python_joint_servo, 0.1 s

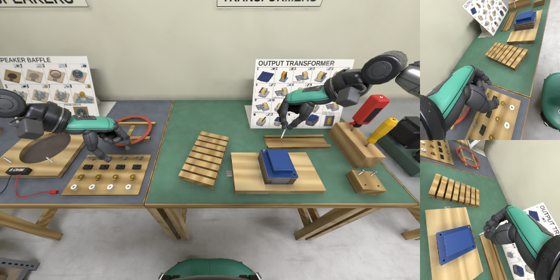R joints 71 74 -60 113 91 -62 -9, 476 -240 202, 0 -1 -100, 70 71 0, 0, tips 15 40 124, 24 52 126, 6 57 125, -10 41 63, -21 40 57. L joints 9 57 8 121 85 -83 -14, 401 263 166, -12 -12 -99, -71 70 1, 26, tips 15 -18 125, 15 -75 126, 6 -43 74, -10 -40 66, -22 -39 60. Torso joints 281. Base. Head 0 42. Camera 120 -2 516, 68 0 -73, 0 -100 0
right.servo_j([1.231, 1.288, -1.049, 1.973, 1.596, -1.082, -0.157])
right.gripper.move(0.000)
right.move_thumb(0.015, 0.040, 0.124)
right.move_index(0.024, 0.052, 0.126)
right.move_middle(0.006, 0.057, 0.125)
right.move_ring(-0.010, 0.041, 0.063)
right.move_little(-0.021, 0.040, 0.057)
left.servo_j([0.150, 0.990, 0.132, 2.104, 1.484, -1.448, -0.252])
left.gripper.move(0.026)
left.move_thumb(0.015, -0.018, 0.125)
left.move_index(0.015, -0.075, 0.126)
left.move_middle(0.006, -0.043, 0.074)
left.move_ring(-0.010, -0.040, 0.066)
left.move_little(-0.022, -0.039, 0.060)
torso.move(0.281)
base.move(0.000, 0.000, 0.000)
head.move(-0.003, 0.733)

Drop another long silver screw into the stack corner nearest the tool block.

right.servo_j([1.237, 1.280, -1.050, 1.983, 1.583, -1.090, -0.138])
right.move_thumb(0.016, 0.043, 0.123)
right.move_index(0.024, 0.051, 0.125)
right.move_middle(0.006, 0.055, 0.125)
left.servo_j([0.131, 0.989, 0.154, 2.098, 1.492, -1.448, -0.269])
left.move_little(-0.021, -0.039, 0.060)
base.move(0.000, -0.032, 0.000)
